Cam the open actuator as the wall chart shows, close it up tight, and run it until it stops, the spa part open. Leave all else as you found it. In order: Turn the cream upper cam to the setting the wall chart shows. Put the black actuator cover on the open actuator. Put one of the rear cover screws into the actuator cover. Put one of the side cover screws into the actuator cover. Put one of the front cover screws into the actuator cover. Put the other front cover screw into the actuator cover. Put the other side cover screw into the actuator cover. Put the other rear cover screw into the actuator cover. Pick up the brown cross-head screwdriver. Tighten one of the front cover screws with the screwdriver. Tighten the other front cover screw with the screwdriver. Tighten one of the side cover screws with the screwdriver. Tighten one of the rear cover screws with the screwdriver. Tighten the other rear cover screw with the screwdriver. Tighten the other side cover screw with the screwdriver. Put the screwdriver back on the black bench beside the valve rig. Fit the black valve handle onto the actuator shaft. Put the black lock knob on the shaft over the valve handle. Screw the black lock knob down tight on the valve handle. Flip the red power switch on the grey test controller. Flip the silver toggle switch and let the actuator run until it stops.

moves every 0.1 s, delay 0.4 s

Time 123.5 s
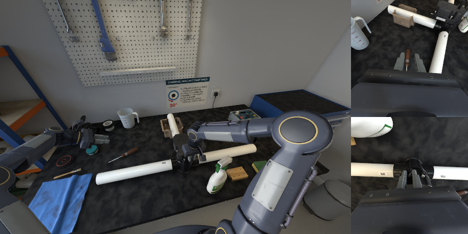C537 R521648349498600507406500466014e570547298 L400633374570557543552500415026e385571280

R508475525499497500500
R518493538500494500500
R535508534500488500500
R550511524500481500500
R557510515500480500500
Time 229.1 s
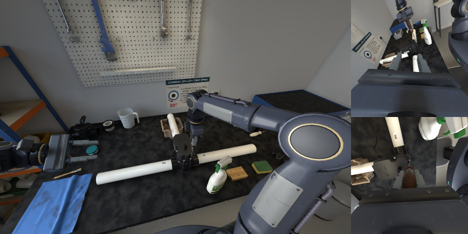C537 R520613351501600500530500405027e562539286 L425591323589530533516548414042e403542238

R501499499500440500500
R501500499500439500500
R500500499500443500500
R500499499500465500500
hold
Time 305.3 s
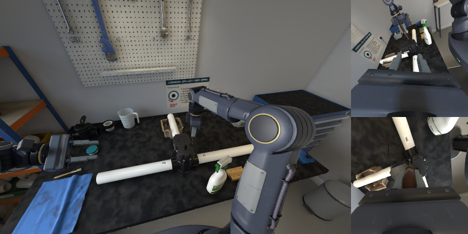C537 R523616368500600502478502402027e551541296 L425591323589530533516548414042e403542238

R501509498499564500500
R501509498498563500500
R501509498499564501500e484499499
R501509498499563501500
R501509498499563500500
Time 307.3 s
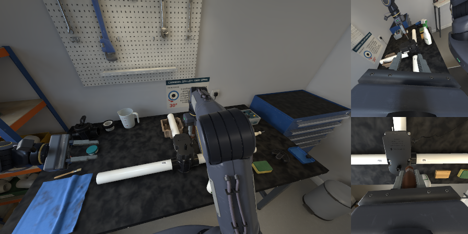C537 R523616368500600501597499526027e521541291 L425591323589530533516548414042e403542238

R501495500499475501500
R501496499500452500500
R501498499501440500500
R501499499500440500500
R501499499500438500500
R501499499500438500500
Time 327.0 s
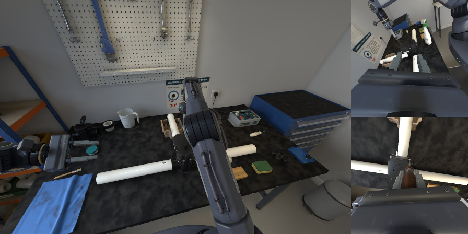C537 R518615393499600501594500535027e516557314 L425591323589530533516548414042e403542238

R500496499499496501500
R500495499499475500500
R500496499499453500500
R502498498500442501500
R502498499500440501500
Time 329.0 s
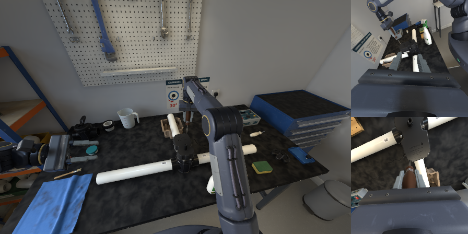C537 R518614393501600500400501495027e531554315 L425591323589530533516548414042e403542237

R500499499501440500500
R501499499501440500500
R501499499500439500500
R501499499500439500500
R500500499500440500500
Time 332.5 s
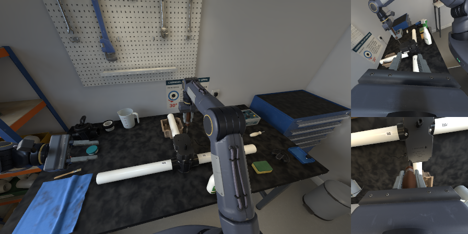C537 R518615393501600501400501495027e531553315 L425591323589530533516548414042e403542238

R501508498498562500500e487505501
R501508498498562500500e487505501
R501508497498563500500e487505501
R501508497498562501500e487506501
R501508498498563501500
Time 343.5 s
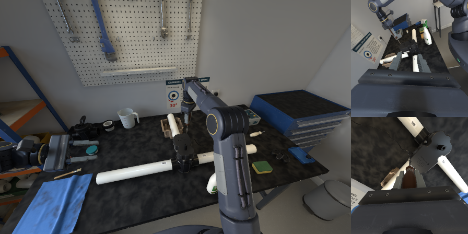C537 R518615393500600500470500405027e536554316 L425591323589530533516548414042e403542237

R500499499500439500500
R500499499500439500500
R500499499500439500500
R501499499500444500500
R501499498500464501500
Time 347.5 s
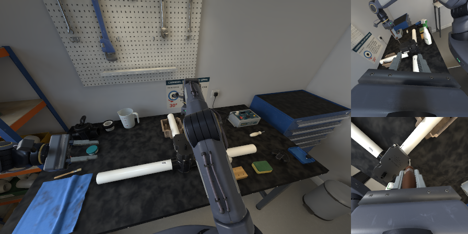C537 R517616393500600501557499582027e516557314 L425591323589530533516548414042e403542238

hold
hold
hold
R501502499
R501496500499496500500
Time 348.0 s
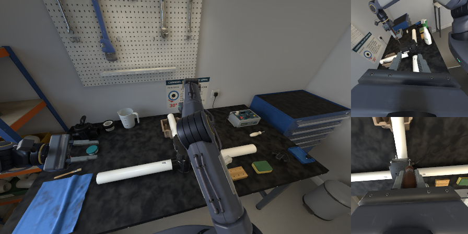C537 R518616393500600501598500520027e513559314 L425591323589530533516548414042e403542238

R501495500500475500500e503500502
R501496499500453501500e506497501
R500498498500442500500
R501498498500440500500
R501499498500440500500
R502500499500439501500
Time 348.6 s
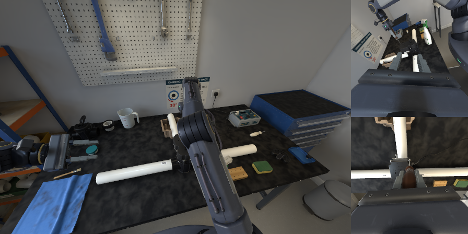C537 R518615393500600500594500534027e513559314 L425591323589530533516548414042e403542237

R501499499500440501500
R502499499500440500500
R501499499500439500500
R501500499500439500500
R501500499500440500500e507500501
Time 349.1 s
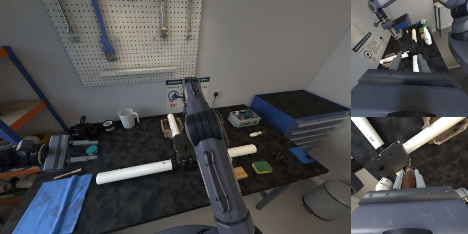C537 R517615393499600500504500600027e520556314 L425591323589530533516548414042e403542237

R501499498500440500500
R501499498500439500500
R502499499500440500500
R501499500500440500500
R501499500500440500500
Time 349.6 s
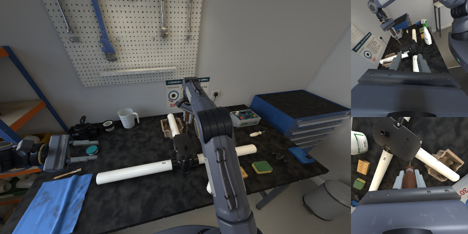C537 R518615393500600499413500549027e526555315 L425591323589530533516548414042e403542237

R501499499500440500500
R501500499500439500500
R501500499500438500500
R500499499500440500500e507501502
R500499499500440500500
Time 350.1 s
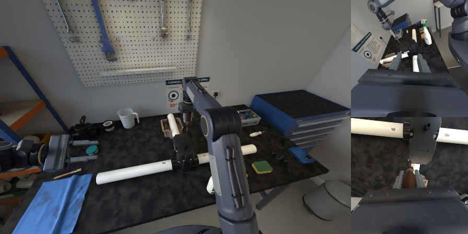C537 R518615393501600499411500454027e530554316 L425591323589530533516548414042e403542237

R500499499500439500500
R501499499500439501500
R501499499500438501500
R501499499500438500500
R500499499501440500500
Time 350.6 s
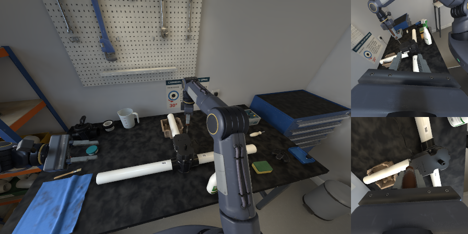C537 R517615393501600500501500400027e535554316 L425591323589530533516548414042e403542237

R500499499501440500500
R501499499500444500500e505503503
R501499499500464500500
hold
R501499498500498500500
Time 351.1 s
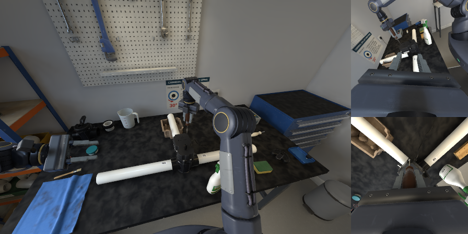C537 R517615393500600501590500457027e541555318 L425591323589530533516548414042e403542237

hold
R501500499
R501505499
R501509498499503501500
R501510498499523501500
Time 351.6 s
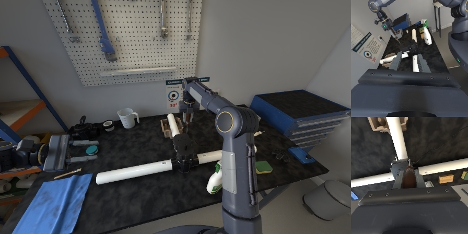C537 R517615393500600501600500509027e543556318 L425591323589530533516548414042e403542237

R501511498499545500500
R500512498499557500500
R500512498499561500500
R501512498499561500500
R501512498498560501500
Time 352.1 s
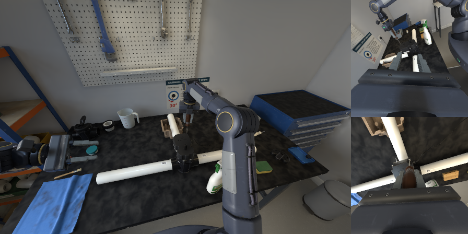C537 R518616393499600501599501489027e543556318 L425591323589530533516548414042e403542238

R501512498498561501500e487500499
R501512498498561500500e485500498
R501512498498560500500e486501499
R501512498498561500500
R501512498498560500500
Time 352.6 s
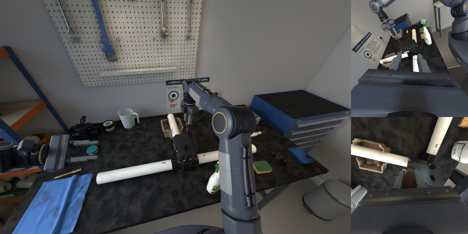C537 R518616393499600502540502408027e539554317 L425591323589530533516548414042e402542238

R501512498498561500500
R501512498498560500500
R501512498498560500500
R501512498499560500500
R502512497499560500500
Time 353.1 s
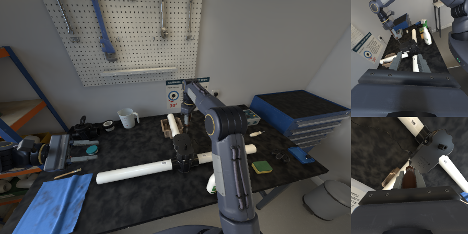C537 R518616393500600502439502421027e533553315 L425591323589530533516548414042e403542238

R502512498498560501500e484505500
R502512498498561501500e484506502
R501512498498561500500
R501512498498561500500
R501512498498561500500
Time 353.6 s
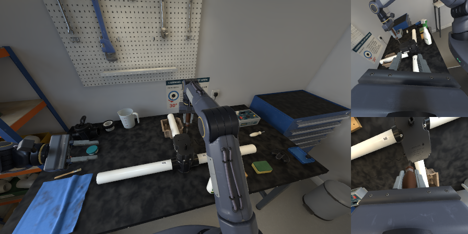C537 R518617393500600502403500524027e526554314 L425591323589530533516548414042e403542238

R501512498498560500500
R501512498498561500500
R501512498498559500500
R501512498498560500500e483509502
R501512498498560500500e483510502
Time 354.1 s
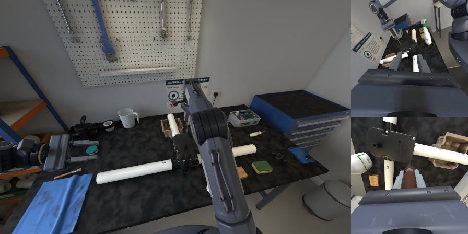C537 R518616393500600501465499594027e521555314 L425591323589530533516548414042e403542238

R501512498498561500500e485510502
R501512498498556500500e487509503
R501512498498537500500e490507503
R501512497498515500500
hold
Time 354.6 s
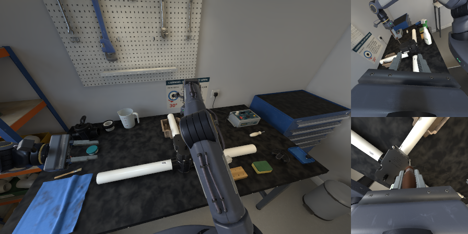C537 R518616393500600501564499577027e515557314 L425591323589530533516548414042e403542238

hold
R502512498497506501500
R502512498497512501500
R501512498498519500500
R501512498498522500500
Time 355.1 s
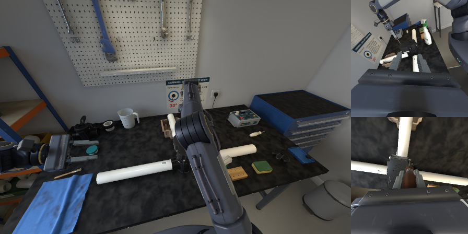C537 R517617393500600502590499544027e512559314 L425591323589530533516548414042e403542238

R501512498498516500500
hold
hold
hold
R501503499
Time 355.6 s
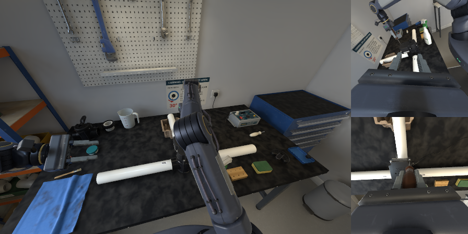C537 R518617393500600502598500520027e511559314 L425591323589530533516548414042e403542238

R501496500498496500500
R501495500499475500500
R502495498500452500500
R501497498500441501500
R501499499500439501500e509497502
R501500499500439500500
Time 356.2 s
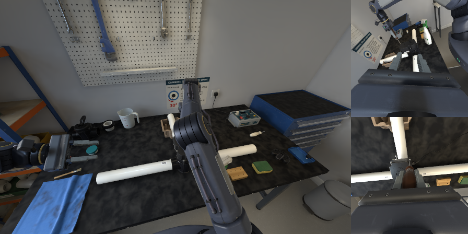C537 R517616393500600500598500519027e511560314 L425591323589530533516548414042e403542237

R501500499500439500500
R501499499500439500500
R501499499500439500500
R501499499500439500500
R502499499500439500500
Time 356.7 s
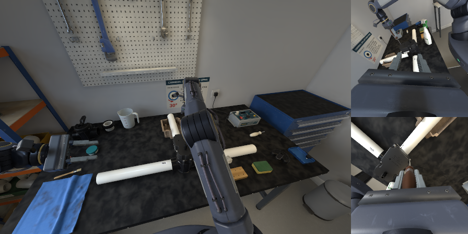C537 R517616393500600499538501592027e516558314 L425591323589530533516548414042e403542237

R502499499500439500500
R501500499500438500500e508499501
R500500499500439500500
R501499499500440500500
R501499499500440500500
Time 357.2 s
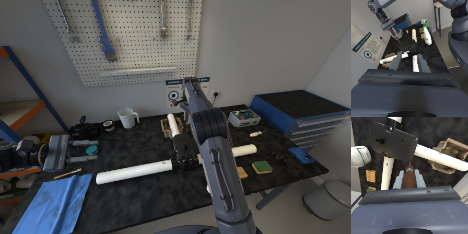C537 R518615393501600499427501568027e524555315 L425591323589530533516548414042e403542237

R501499499500439500500
R501499499500439500500
R501499499500439500500
R501500499500439500500
R500499499500439500500e507501503
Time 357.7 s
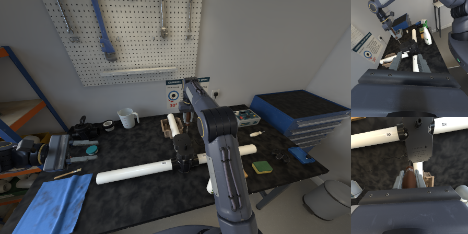C537 R518615393501600500406501465027e529554315 L425591323589530533516548414042e403542237

R500499499500440500500
R500499499500438500500
R501500499500439500500
R501499499500438500500
R501499499500439500500
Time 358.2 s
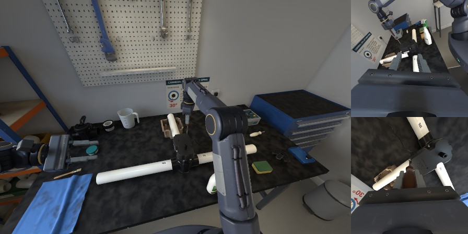C537 R518615393501600501478501402027e534554315 L425591323589530533516548414042e403542237

R501499499500438501500
R500499499500439501500
R501499499500443500500
R501499498501464500500e501501502
hold
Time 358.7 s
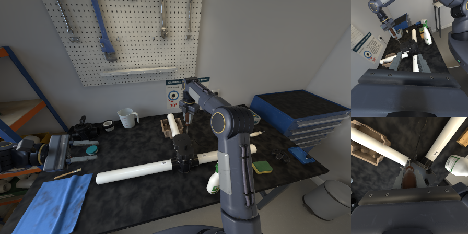C537 R518615393500600500578500437027e539555317 L425591323589530533516548414042e403542237

R500499498500498500500
hold
hold
R501504500
R501509500500503500500
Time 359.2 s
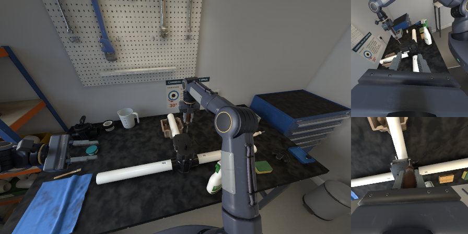C537 R518615393499600500600501509027e542555318 L425591323589530533516548414042e403542237

R501511499500519500500
R501511499500537500500
R501511499500547500500
R501512499499544500500
R501511499499529500500
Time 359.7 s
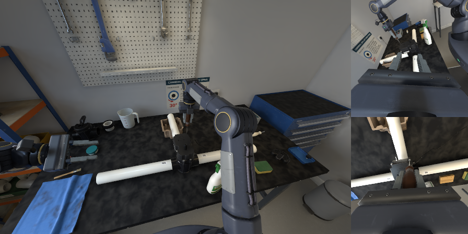C537 R517617393499600500600501506027e542555318 L425591323589530533516548414042e403542238

hold
hold
hold
R501511499499506500500
R501511499499512500500
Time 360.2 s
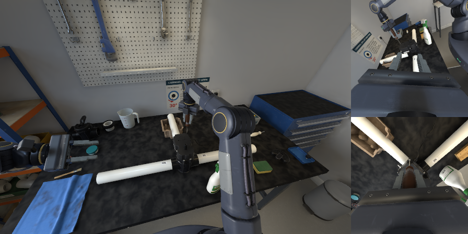C537 R517617393500600501585501447027e539555318 L425591323589530533516548414042e403542238

R501511499499520500500
R502512499499526501500
R502512499499530501500
R501512499499531500500
R501512499499530500500
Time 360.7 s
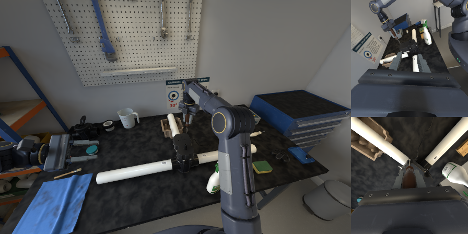C537 R517617393500600501579501439027e539554317 L425591323589530533516548414042e403542238

R501512498499531500500
R501500500500496500500
hold
hold
hold
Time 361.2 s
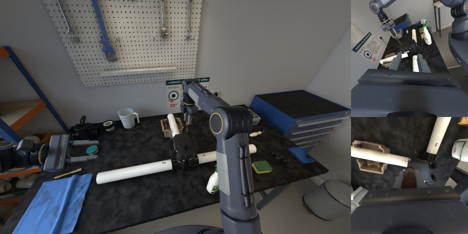C537 R518617393500600502537502407027e537554316 L425591323589530533516548414042e403542238

hold
hold
R501506499500502500500
R501511499500505500500
R501512498499513500500
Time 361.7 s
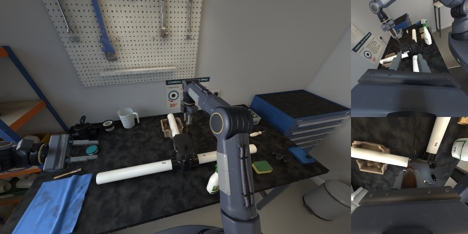C537 R517616393500600501546501411027e538554316 L425591323589530533516548414042e403542237

R501512499499521500500
R502512499499527500500
R502512499499528500500
R502512499498519500500
hold
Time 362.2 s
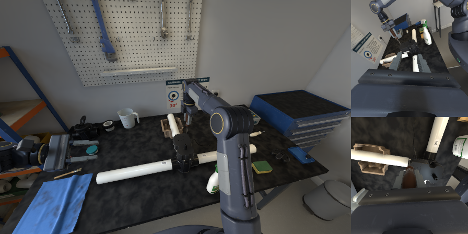C537 R517617393500600502539502408027e537554317 L425591323589530533516548414042e403542238

hold
hold
R502498499500501500500
R501484499500499500500
R497467499500493500500
